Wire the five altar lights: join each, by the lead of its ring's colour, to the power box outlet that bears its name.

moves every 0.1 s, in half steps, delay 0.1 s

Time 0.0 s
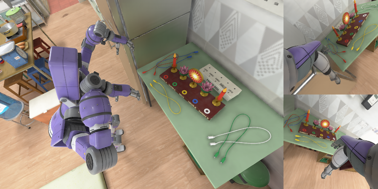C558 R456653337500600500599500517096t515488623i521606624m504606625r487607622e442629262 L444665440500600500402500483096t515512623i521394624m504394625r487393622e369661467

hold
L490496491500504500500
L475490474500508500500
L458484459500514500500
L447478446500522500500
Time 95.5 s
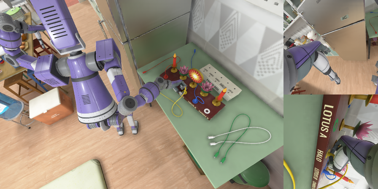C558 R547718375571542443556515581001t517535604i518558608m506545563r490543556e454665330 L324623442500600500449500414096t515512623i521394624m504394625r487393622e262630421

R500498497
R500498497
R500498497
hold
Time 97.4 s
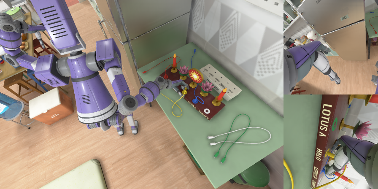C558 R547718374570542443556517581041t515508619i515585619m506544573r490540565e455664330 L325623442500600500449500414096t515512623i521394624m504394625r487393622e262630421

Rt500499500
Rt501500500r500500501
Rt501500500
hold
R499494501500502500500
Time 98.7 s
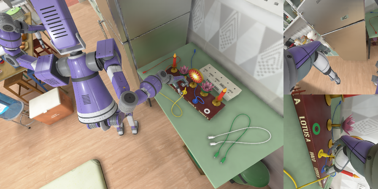C558 R544710376552566446564511576044t515507620i515587621m506544574r490540566e459651329 L325623442500600500449500414096t515512623i521394624m504394625r487393622e262630421

R492478506528516526500e487528499
R490478508525514523500e496518502
R490478508525514520500e499510501 Le500498497
R492480506522514517500e501512501
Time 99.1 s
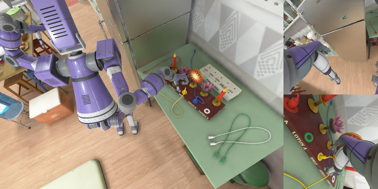C558 R541706378533584456571508570044t515507620i515587621m506544574r490540566e457654329 L325623442500600500449500414096t515512623i521394624m504394625r487393622e262630421

R492482506518512516500e503514503
R493486505512508511500e501506501
Re501502501
R500498500501500501500
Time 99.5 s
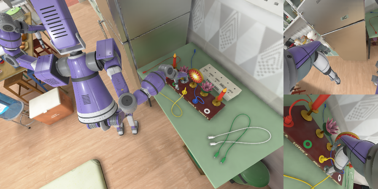C558 R539702380521592466576507565044t515507620i515587621m506544574r490540566e458655329 L325623442500600500449500414096t515512623i521394624m504394625r487393622e262630421

R500500500
hold
R497488503t500504494i500494492e500504500
R493466507500502500500t501511486i501489486e499514501
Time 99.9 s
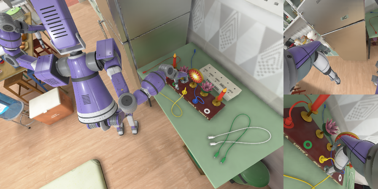C558 R539702380520592466576507565044t515507620i515587621m506544574r490540566e458655329 L325623442500600500449500414096t515512623i521394624m504394625r487393622e262630421

R481448521504504501500t501511487i501489488e504510504
R466440540510510504500t501510492i501490494e510514507
R454438556516514504500t501508497i501491499e518522513
R452440562517516505500t501504499i501495500e525508512
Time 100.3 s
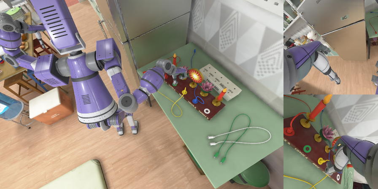C558 R535693385518593469578506562025t516519607i516574608m506544574r490540566e458658330 L325624442500600500449500414096t515512623i521394624m504394625r487393622e262630421

R463440564517518505500i500495500e539494514
R482440565519520506500i500498500
R507440563520520505500t500501500i500498500
R534442558522520506500t500504500
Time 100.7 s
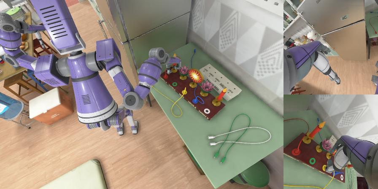C558 R527682396513597478584501554018t517523606i517568608m506544574r490540566e466658333 L325623442500600500449500414096t515512623i521394624m504394625r487393622e262630421

R558446550522520506500
R573452542520518505500t500503499i501496498r500500499
R578458536517516502500t500501500i500499500
R575462530514514502500t500502499i500497499
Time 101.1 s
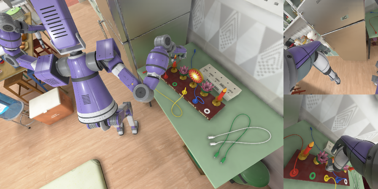C558 R535670408506599492591498541014t517526606i517567608m506544574r490540566e481653342 L325623442500600500449500414096t515512623i521394624m504394625r487393622e262630421

R568466527510510501500t500500501i499502501
R555472523506506500500e540502542
R535482515e529512537
R516492506i500501500
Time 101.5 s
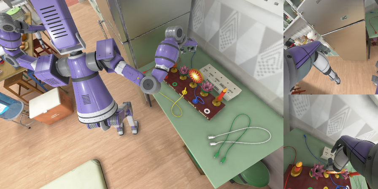C558 R551662416504600501595496532012t517527606i517566608m506544574r490540566e490650351 L325623442500600500449500414096t515512623i521394624m504394625r487393622e262630421

hold
hold
hold
B499499500
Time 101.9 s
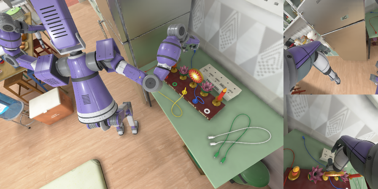C558 R553661416504600501595496532013t517527607i517567608m506544574r490540566e492652354 L325623442500600500449500414096t515512623i521394624m504394625r487393622e262630421

B496496500
R500500500 B492492500
B488487501
B484483501
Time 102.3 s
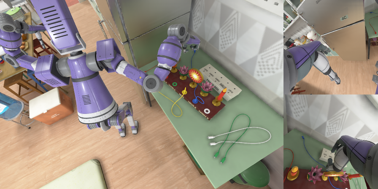C558 R554661415504600501595496532013t517527607i517567608m506544574r490540566e494652352 L326624441501600500449500414096t515512623i521394624m504394625r487393622e263630419

B480478501
B477475501
B474472502
B471469502
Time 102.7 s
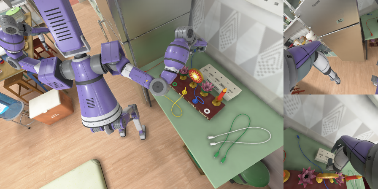C558 R562661410504600501595496532013t517527607i517567608m506544574r490540566e503652346 L334623435501600500449500414096t515512623i521394624m504394625r487393622e272630412

B468465502
B467464502
B465463503
B464462503
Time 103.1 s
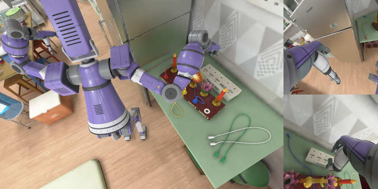C558 R578661398504600501594496533013t517527607i517567608m506544574r490540566e518652334 L350623421500600500450500414096t515512623i521394624m504394625r487393622e287630399

B463460502
B464461502
B464461502
B465462502
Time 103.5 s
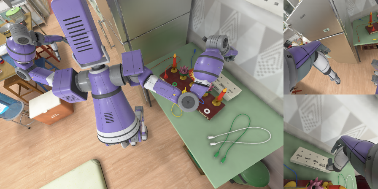C558 R596661385504600501594496534013t517527607i517567608m506544574r490540566e536652321 L367623407500600500450500413096t515512623i521394624m504394625r487393622e304630384

B466463502
B468465502
B470468502
B472471502
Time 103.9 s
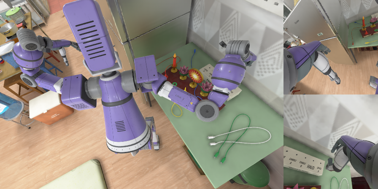C558 R612661373504600501594496534013t517527607i517567608m506544574r490540566e553652309 L384623394500600500451500413096t515512623i521394624m504394625r487393622e321630371

B476474502
B479477501
B483481501
B486485501
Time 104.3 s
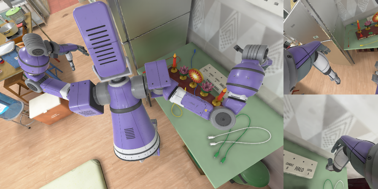C558 R623661365504600501594496535013t517527607i517567608m506544574r490540566e565652300 L394623385500600500451501413096t515512623i521394624m504394625r487393622e333630361

B490490501
B495495500
hold
hold
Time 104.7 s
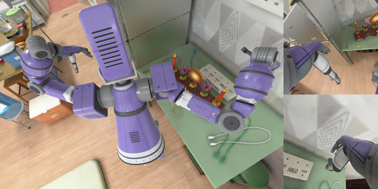C558 R630661361504600501594496535013t517527607i517567608m506544574r490540566e570652297 L401623380500600500452500412096t515512623i521394624m504394625r487393622e338630357

hold
hold
hold
hold
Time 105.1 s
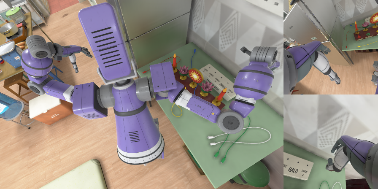C558 R629661361504600501594496535013t517527607i517567608m506544574r490540566e570652297 L400623380500600500452500413096t515512623i521394624m504394625r487393622e338630357

hold
R488502525501502501500
R480504552503502500500
R470506578504504501500
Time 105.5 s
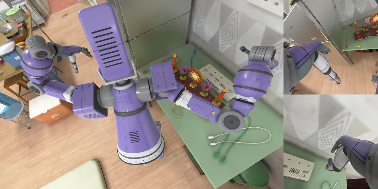C558 R628661364504600502594496534013t517527607i517567608m506544574r490540566e571652297 L400623380500600500452500413096t515512623i521394624m504394625r487393622e338630357

R462506595507506501500
R457506604509508502500
R457506601510508504500
R457506601511508502500e528484561
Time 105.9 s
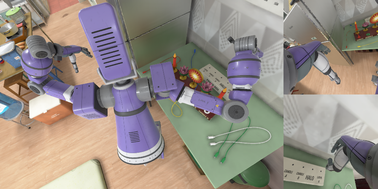C558 R620662384503600507595495530013t517527607i517567608m506544574r490540566e577650307 L400623380500600500452500413096t515512623i521394624m504394625r487393622e338630357

R458508602513510504500e527482565
R458508602513510504500e522484571
R458508602513510504500e523484575
R458506602513510504500
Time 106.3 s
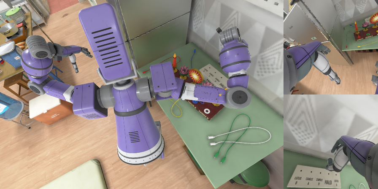C558 R611664406501599515597496522013t517527607i517567608m506544574r490540566e582647321 L400623380500600500452500413096t515512623i521394624m504394625r487393622e338630357

R458508600513510504500
R457510601513510504500
R457516601513510504500
R459526598513510504500
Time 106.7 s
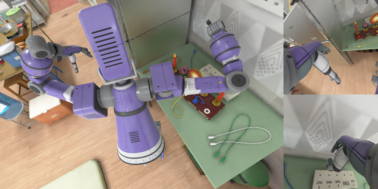C558 R603666425500597523599497516013t517527607i517567608m506544574r490540566e585644338 L400623380500600500452500413096t515512623i521394624m504394625r487393622e338630357

R463532588513510504500
R477522555509506502500
R491508522
hold
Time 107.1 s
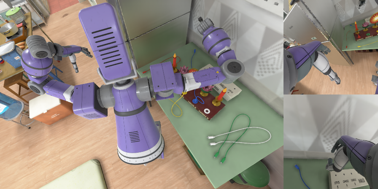C558 R595671443499595530600498509013t517527607i517567608m506544574r490540566e585641353 L400623380500600500452500413096t515512623i521394624m504394625r487393622e338630357

hold
R494516513501500499500
R486536530503502500500
R478556548504504501500r500500501
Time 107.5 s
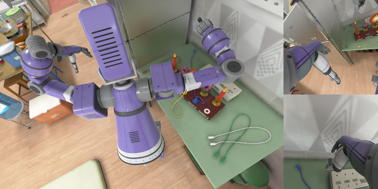C558 R595672444499595531600498509013t517527607i517567608m506544574r490540566e585641354 L400623380500600500452500413096t515512623i521394624m504394625r487393622e338630357

R474568558506506503500
R473576559509506502500
R476580556509506502500e484492556 Le501500499
R476582554509506502500e483488557
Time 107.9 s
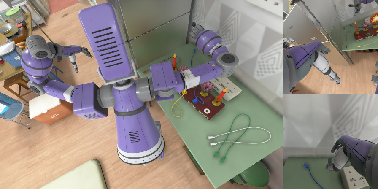C558 R589688457499594535600499505013t517527607i517567608m506544574r490540566e583641363 L400623380500600500452500413096t515512623i521394624m504394625r487393622e338630357

R477580552507506501500e476494562
R477586549e471498568
R478586548e464498572
R480578546e458496573
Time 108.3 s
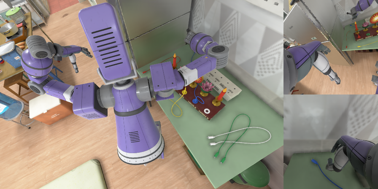C558 R585704466499592538600500501013t517527607i517567608m506544574r490540566e577640377 L400623380500600500452500413096t515512623i521394624m504394625r487393622e338630357

R482570540e458502564
R484556532e461506554
R490544523
R495524512
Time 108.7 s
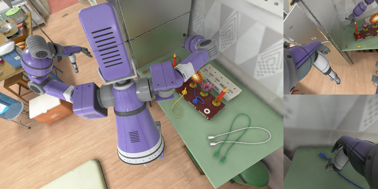C558 R581719475499592539600500501013t517527607i517567608m506544574r490540566e569640391 L400623380500600500452500413096t515512623i521394624m504394625r487393622e338630357

hold
R500500500
hold
R502500504
R511502521
